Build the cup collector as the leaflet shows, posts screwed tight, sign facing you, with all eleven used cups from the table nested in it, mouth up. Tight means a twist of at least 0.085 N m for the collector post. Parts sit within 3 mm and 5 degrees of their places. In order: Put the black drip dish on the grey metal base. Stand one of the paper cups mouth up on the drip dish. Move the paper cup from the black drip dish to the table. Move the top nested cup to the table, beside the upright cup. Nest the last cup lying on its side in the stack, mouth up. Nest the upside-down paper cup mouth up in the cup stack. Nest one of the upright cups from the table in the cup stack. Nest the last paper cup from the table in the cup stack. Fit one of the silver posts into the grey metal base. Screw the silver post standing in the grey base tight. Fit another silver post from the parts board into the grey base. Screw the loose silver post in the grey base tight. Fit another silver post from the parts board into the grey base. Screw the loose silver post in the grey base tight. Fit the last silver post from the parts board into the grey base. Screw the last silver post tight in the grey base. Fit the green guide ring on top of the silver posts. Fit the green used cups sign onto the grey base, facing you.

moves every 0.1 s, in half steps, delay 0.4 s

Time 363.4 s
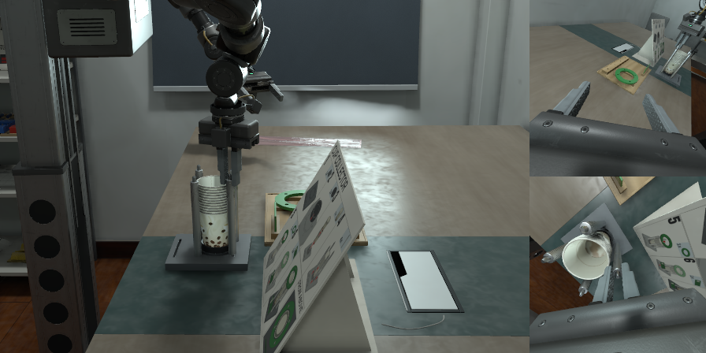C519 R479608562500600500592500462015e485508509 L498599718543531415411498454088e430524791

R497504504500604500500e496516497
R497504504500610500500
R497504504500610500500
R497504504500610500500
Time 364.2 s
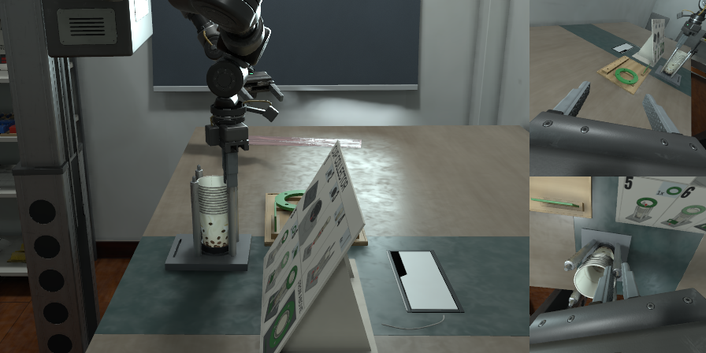C519 R479608562500600500524500403015e484510509 L498599718543531415411498454088e430524791

R497504504500610500500
R497504504500610500500e504500503
R497504504502612500500
R497504504502610500500
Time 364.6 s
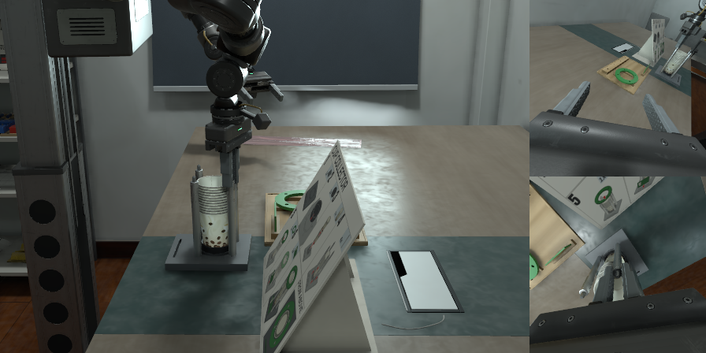C519 R479608562500600500449500414015e484510508 L498599718543531415411498454088e430524791

R497504504502610500500e500502500
R497504504502610500500
R497504504502610500500
R497504504502610500500e498502500
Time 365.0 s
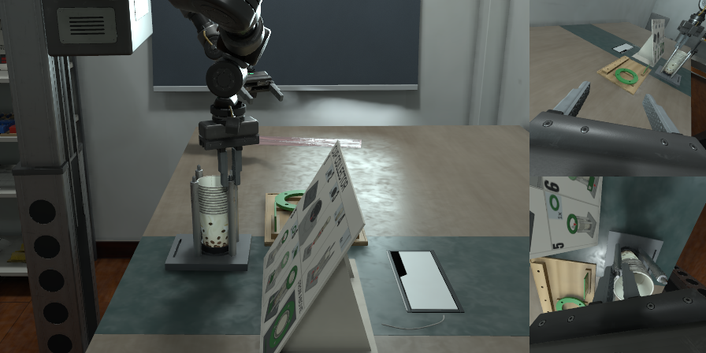C519 R479608562500600499402500482015e484510509 L498599718543531415411498454088e430524791

R497504504502610500500
R497504504502610500500
R497504504502610500500e500500502
R497504504500604500515
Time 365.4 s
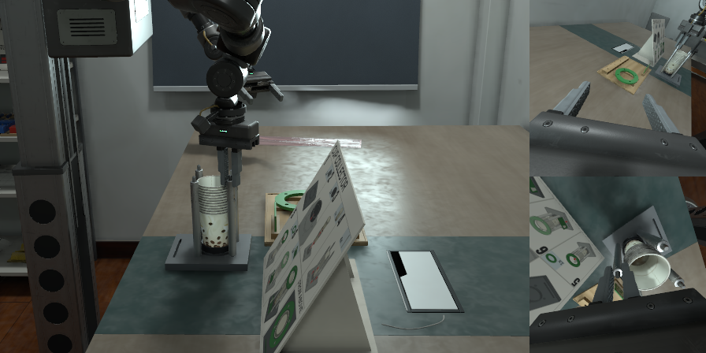C519 R479608562500600500416500555015e484510509 L498599718543531415411498454088e430524791

R497504504500570500509
hold
hold
R500500500500494500500
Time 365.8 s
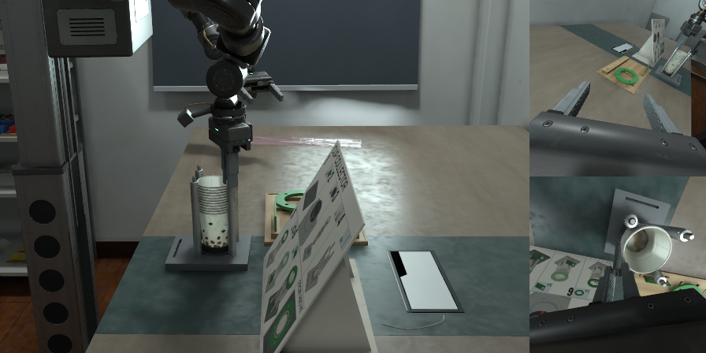C519 R479608562500600500468500595015e484509509 L498599718543531415411498454088e430524791

R500500500500454500500
R500498500500412500500
R500498500500388500500
R500500500500382500500e499500496
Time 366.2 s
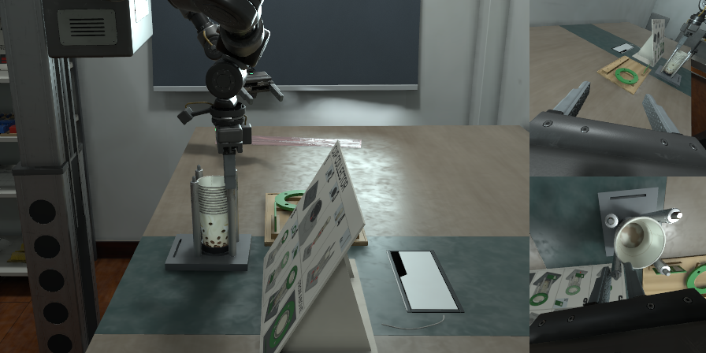C519 R478609562500600500487500599024e485510509 L498599718543531415411498454088e430524791

R498502500500380500500
R500500500500380500500e502496500
R500500500500380500500
R500500500500382500500
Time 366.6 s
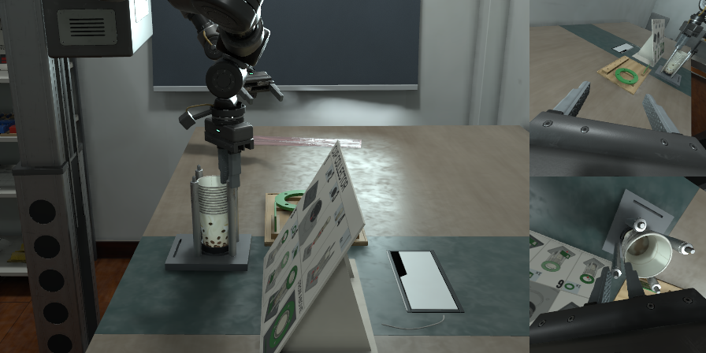C519 R478608562500600500426500567024e485510509 L498599718543531415411498454088e430524791

R500500498500382500500
R498500498500380500500e500496500
R500500500500380500500
R500498500500380500500
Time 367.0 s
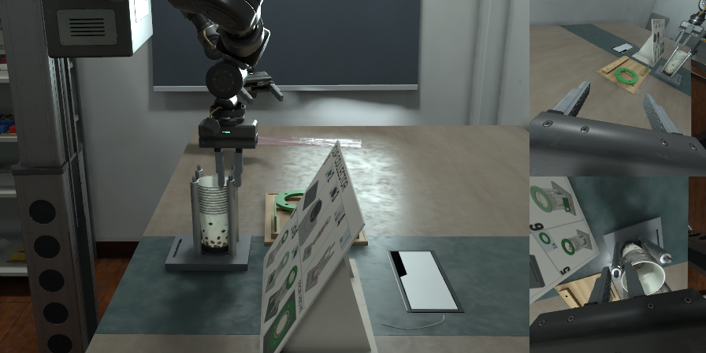C519 R478609562500600500400500491024e484510509 L498599718543531415411498454088e430524791

R500498500500380500500
R500500500500382500500e500500498
R500500500500380500500
R500500500500382500500
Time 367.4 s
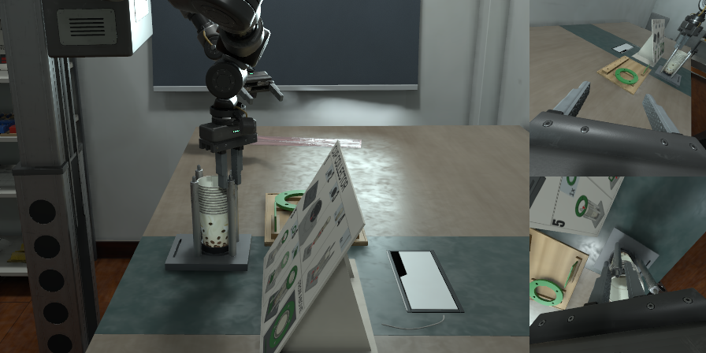C519 R478609562500600500432500427024e484510509 L498599718543531415411498454088e430524791

R498500500500380500500e500500498
R500500500500382500500
R500500500500382500500
R500500500500382500500e499502496
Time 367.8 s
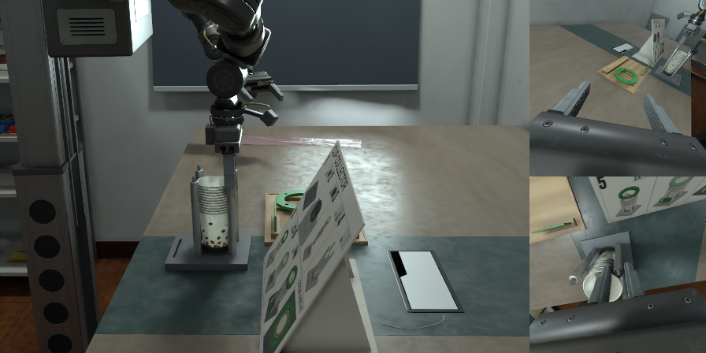C519 R478608562500600500509500400024e484510509 L498599718543531415411498454088e430524791

R500500500502380500500
R500498500500380500500e500498498
R500500500500382500500
R500500500500382500500e500498498
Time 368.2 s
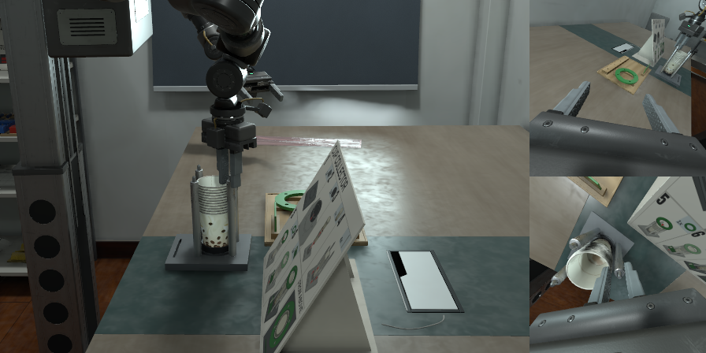C519 R478608562500600499579500439024e485511509 L498599718543531415411498454088e430524791

R500500500500382500500
R500498498500382500500
R500500498500380500500e498500500
R500500500500388500500
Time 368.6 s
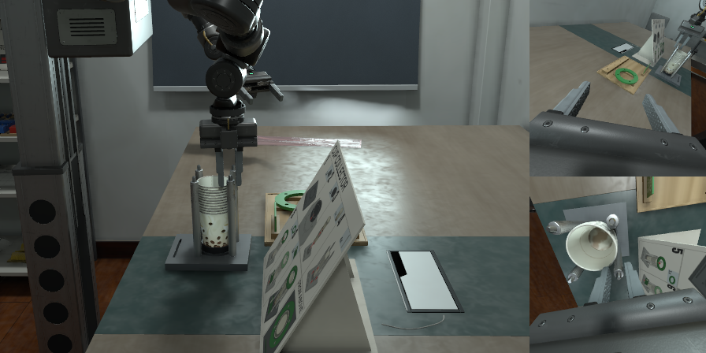C519 R478608562500600500598500519024e484511509 L498599718543531415411498454088e430524791

R500500500500426500500
hold
hold
R500500500500500500476
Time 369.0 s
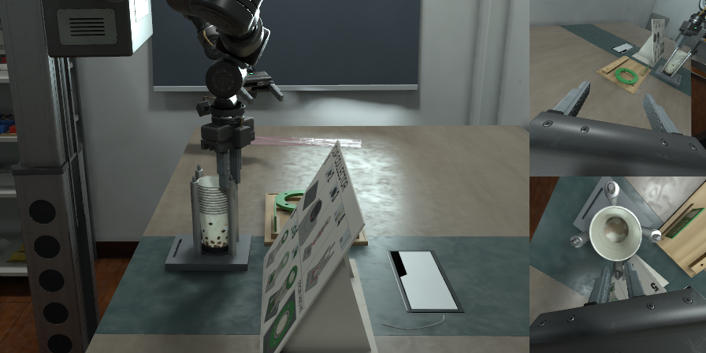C519 R478608562500600500553500585024e484511508 L498599718543531415411498454088e430524791

hold
hold
hold
hold
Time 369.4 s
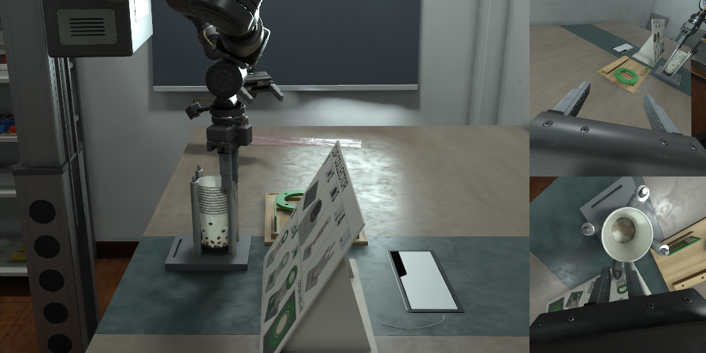C519 R478608562500600500532500595024e484511508 L498599718543531415411498454088e430524791

hold
R500500502500546500500
R500500502500594500500e502498498
R500500502502616500500
R500500502500618500500
R500500500500618500500e502496500
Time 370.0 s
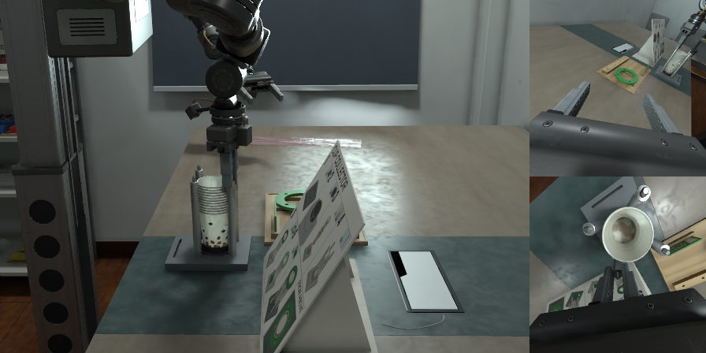C519 R478608562500600500532500595015e484511508 L498599718543531415411498454088e430524791

R498500500500618500500
R498500500500618500500
R498500500500620500500e500500502
R498500500500618500500
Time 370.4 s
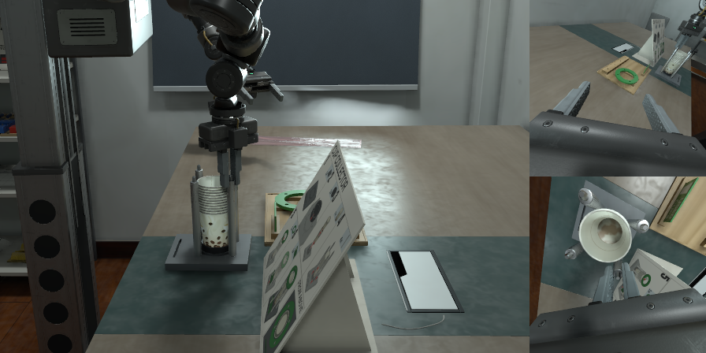C519 R478608562500600500587500550015e484511508 L498599718543531415411498454088e430524791

R496500501500620500500
R496500501500620500500e502498500
R496500501500618500500
R496500501500618500500
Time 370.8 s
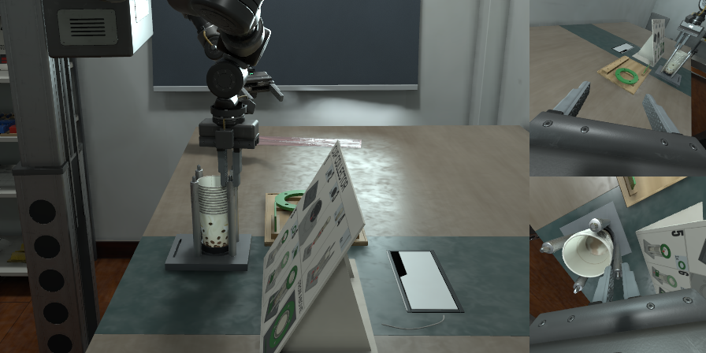C519 R479608562500600500591500460015e484511509 L498599718543531415411498454088e430524791

R496500501500618500500e502498502
R493500503500620500500
R495500503500620500500
R495500503500618500500
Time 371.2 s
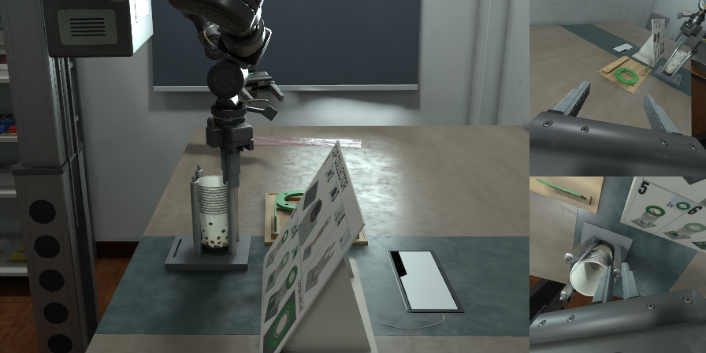C519 R479608562500600500532500405015e484510508 L498600718543531415411498454088e430524791

R495500505502618500500e501498504
R495500505502618500500
R495500505502620500500
R495500505502620500500
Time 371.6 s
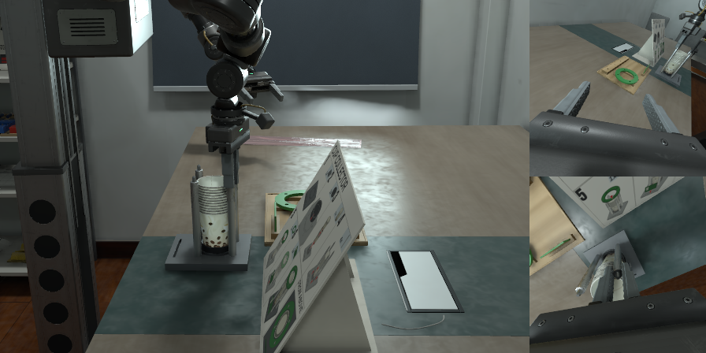C519 R479608562500600500451500413015e484510509 L498599718543532415411498454088e430524791

R497500505502618500500e500500500
R497500505502618500500
R497500505502620500500
R499500506502618500500e500498500
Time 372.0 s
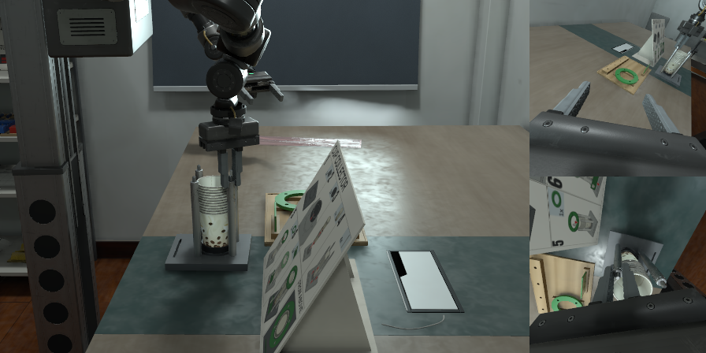C519 R479608561500600499405500468015e484510509 L498599718543532415411498454088e430524791

R499500506502618500500
R499500506502618498500
R499500504502612498514e498498498
R499500504502572498509
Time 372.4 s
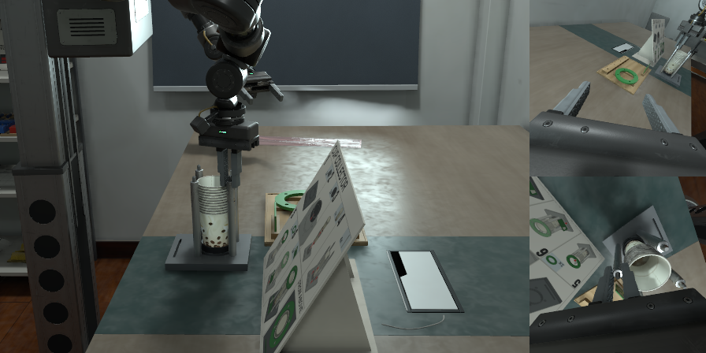C519 R478608562500600499418500558015e484510509 L498599718543531415411498454088e430524791

R499500504502530500500
R500500502500506500500
R500500500500494500500
R500500498500454500500
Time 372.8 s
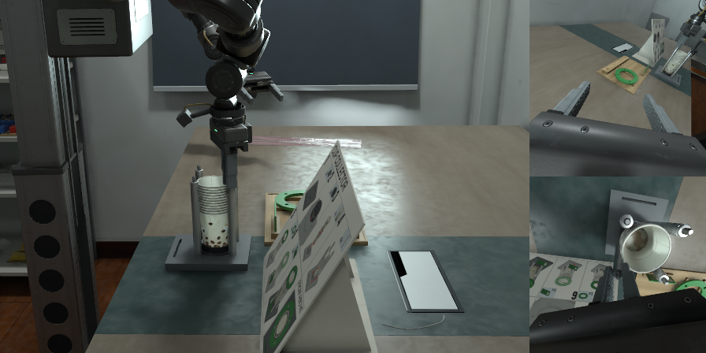C519 R478609562500600500475500597015e485510509 L498599718543531415411498454088e430524791

R500500498500410500500
R500500500500386500500
R500500500500382500500e502496500
R500500500500380500500
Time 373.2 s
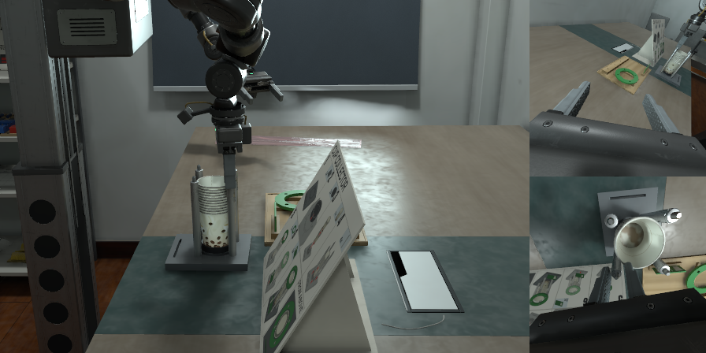C519 R478609562500600500487500599024e485509509 L498599718543531415411498454088e430524791

R500498500500380500500
R500498500500380500500
R500500500500382500500
R500500500500382500500e502498500
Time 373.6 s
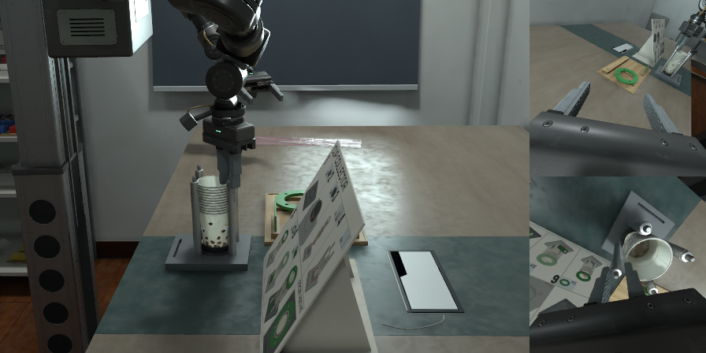C519 R478609562500600500420500560024e485509509 L498599718543531415411498454088e430524791

R500500500500382500500
R500500500500382500500
R498500500500380500500e502498500
R498500500500380498500
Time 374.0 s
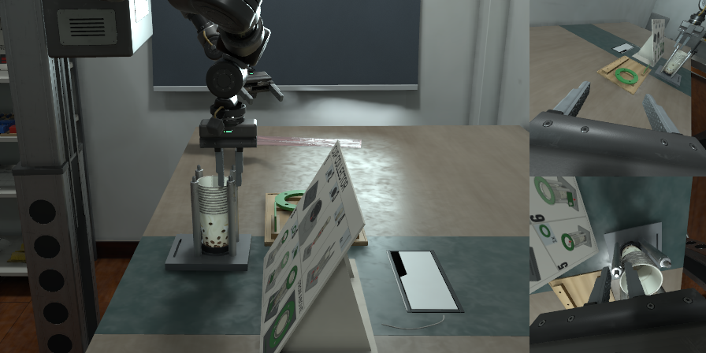C519 R478608562500600500402500480024e484510509 L498599718543531415411498454088e430524791

R500500500500380498500
R500500500500382500500
R500500500500382500500e500498500
R500500500500382500500
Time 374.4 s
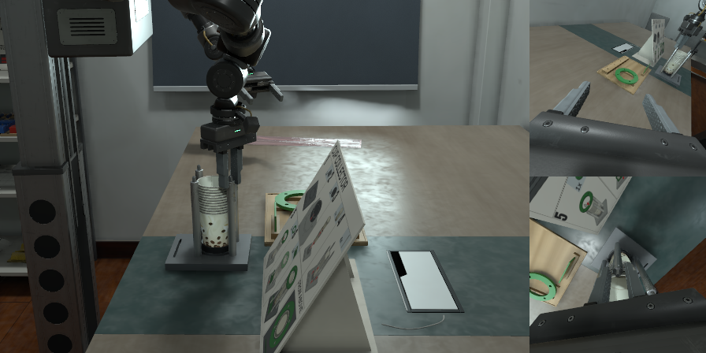C519 R478608562500600500449500414024e485510509 L498600718543531415411498454088e430524791

R500498500500380500500
R500500500500380500500
R500500498500382500500e498500500
R500500498500380500500
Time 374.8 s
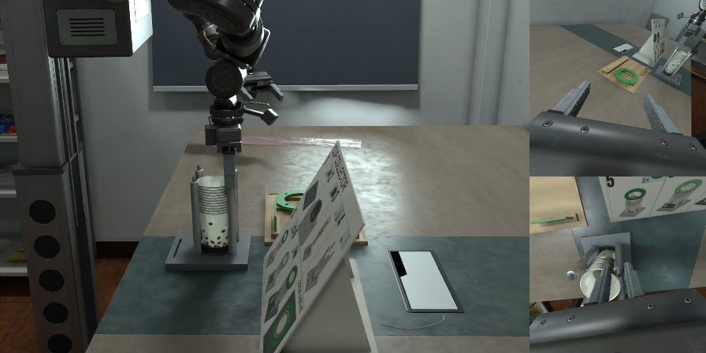C519 R478608562500600500529500404024e484510509 L498599718543531415411498454088e430524791

R500498500500382500500
R500500500500382500500e500498500
R500500500500380500500
R500500500500380500500
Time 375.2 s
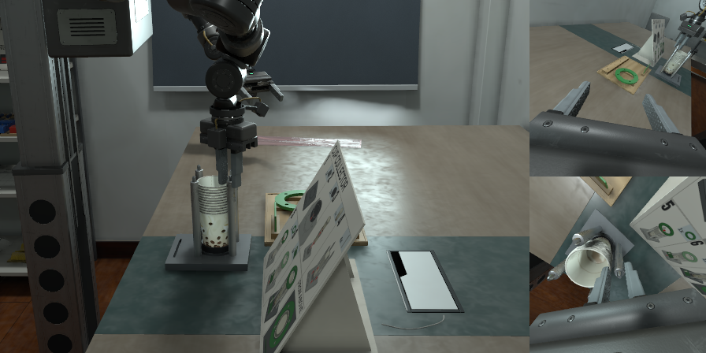C519 R478608562500600500586500448024e484511509 L498599718543531415411498454088e430524791

R498500500500382500500
R500500500500382500500e500500500
R500500500500388500500
R500500500500428500500
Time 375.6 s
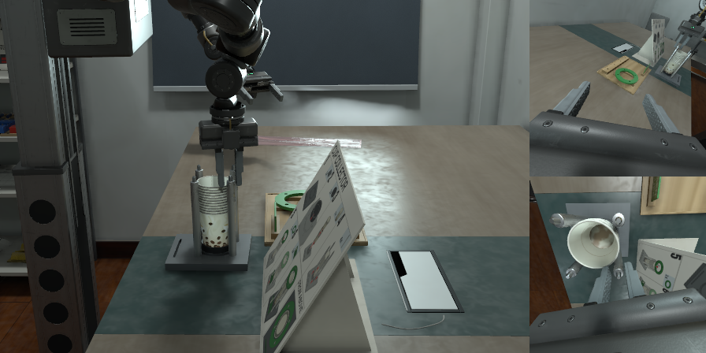C519 R478608562500600500592500539024e484511508 L498599718543531415411498454088e430524791

R500500500500470500500
hold
R500500500500500500476
hold
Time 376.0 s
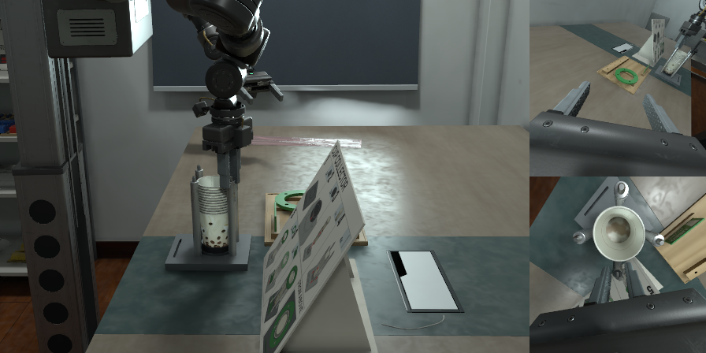C519 R478608562500600500538500593024e484511508 L498599718543531415411498454088e430524791

hold
hold
hold
hold
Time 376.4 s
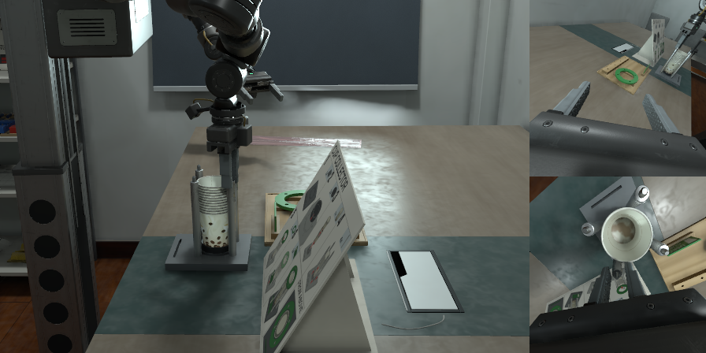C519 R478608562500600500532500595024e484511508 L498599718543531415411498454088e430524791

R500500502500546500500
R500500502500592500500
R500500502500616500500e504496503
R500500500500618500500
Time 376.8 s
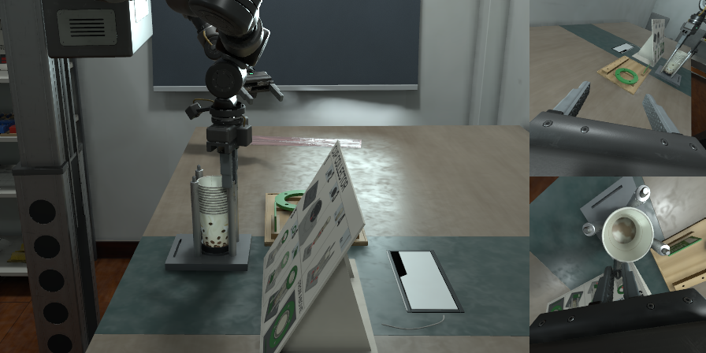C519 R478608562500600500532500595015e484511508 L498599718543531415411498454088e430524791

R500500500500618500500
R498500500500620500500e502496500
R498500500500620500500
R498500500500618500500
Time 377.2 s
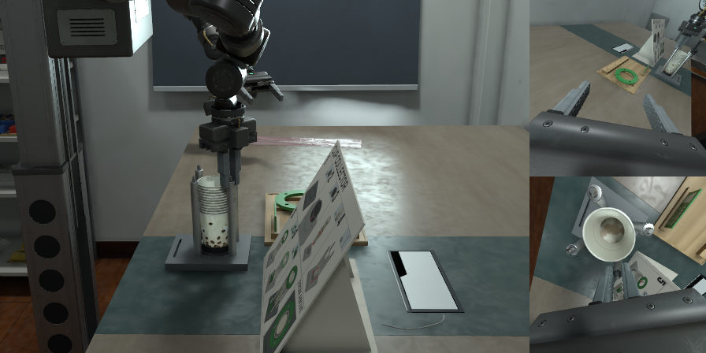C519 R478608562500600500587500550015e484511509 L498599718543531415411498454088e430524791

R498500500500618500500
R496500499500618500500e502498502
R496500499500620500500
R496500501500620500500
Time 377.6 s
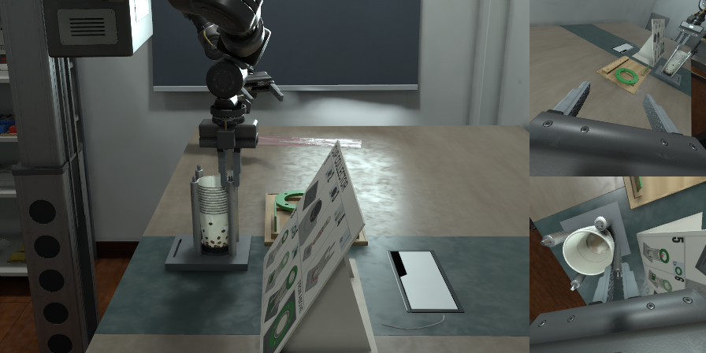C519 R479608562500600500595500469015e484511509 L498600718543531415411498454088e430524791

R494500501500620500500e502498498
R494500501500618500500
R493500503500618500500
R493500503502620500500
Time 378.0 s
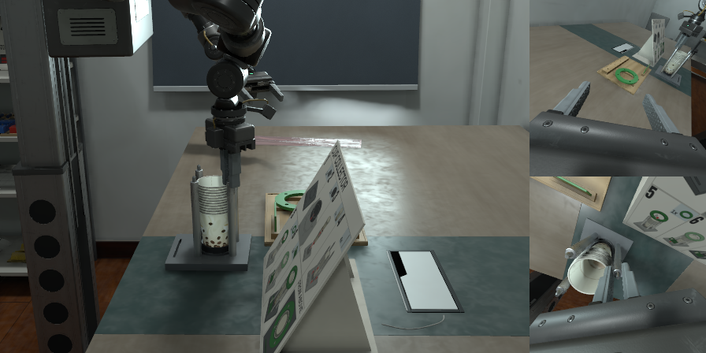C519 R479608562500600500541500409015e484511509 L498600718543531415411498454088e430524791

R493500503502620500500e500496498
R493500505502620502500
R495500505502618502500
R495500505502618500500
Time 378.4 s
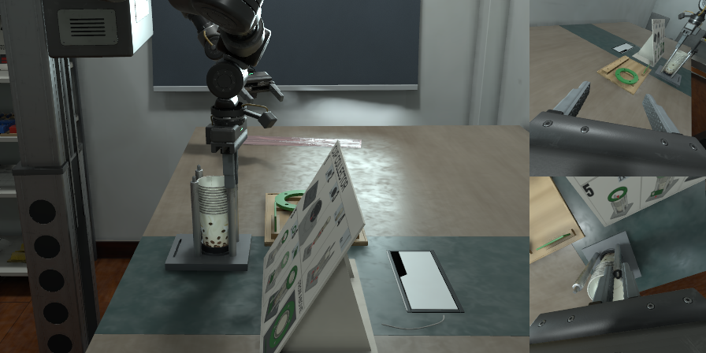C519 R479609562501600499460500408015e484511509 L498599718543532415411498454088e430524791

R495500505502620500500e502496500
R497500505502618500500
R497500505502618500500
R497500505502618500500
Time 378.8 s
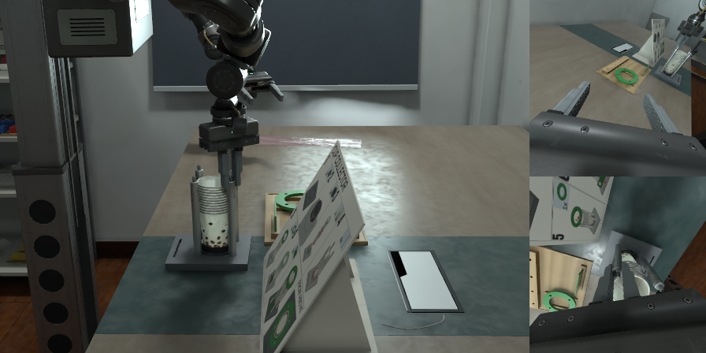C519 R479609561500600499409500458015e484510509 L498599718543532415411498454088e430524791

R499500506502620500500
R499500506502618498500e500498498
R499500506502618498500
R499500504502612498515
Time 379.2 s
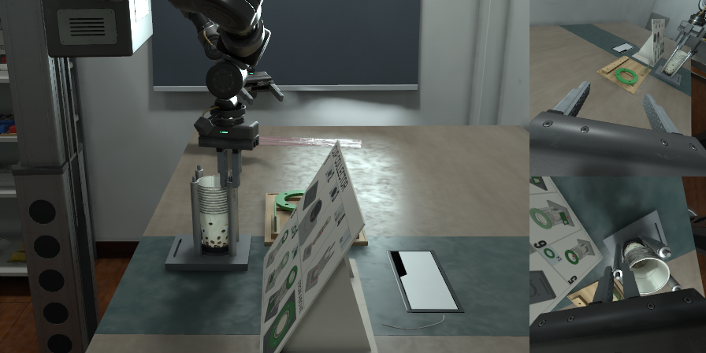C519 R479609561500600499408500539015e485510509 L498599718543531415411498454088e430524791

R499500504502574500509
hold
hold
R500500500500492500500
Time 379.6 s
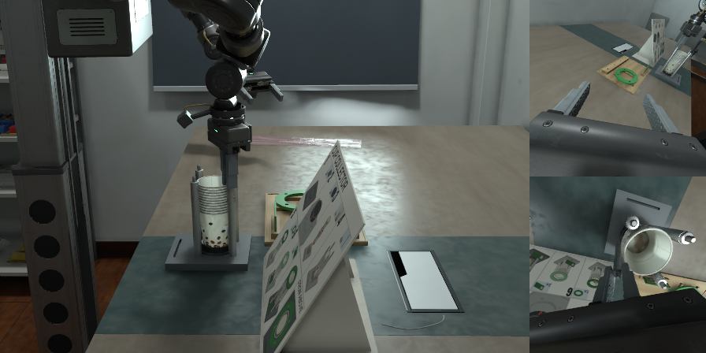C519 R478609562500600499467501594015e485510509 L498599718543531415411498454088e430524791

R500498500500454500500e502496500
R500498500500412500500
R500498500500386500500
R500500500500382500500e502498500
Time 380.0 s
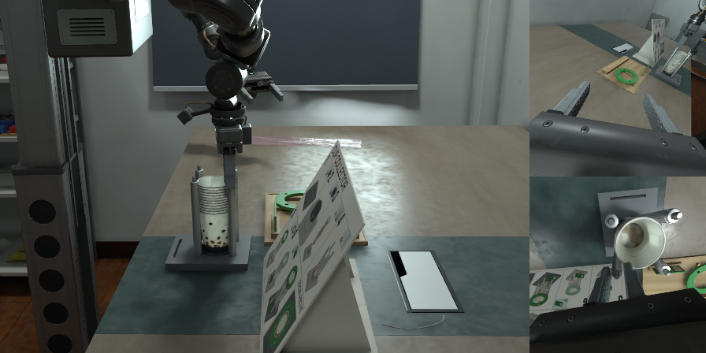C519 R478609562500600500487500599024e484510509 L498599718543531415411498454088e430524791

R500500500500382500500
R500500500500382500500
R500500500500382500500e500500498
R500500500500380500500
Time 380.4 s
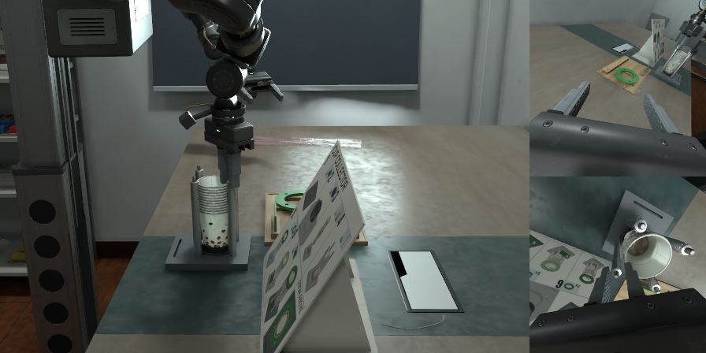C519 R478608562500600500433500575024e484510509 L498599718543531415411498454088e430524791

R500500500500380498500
R500500500500380500500e501500496
R498498498500380500500
R500498500500382500500
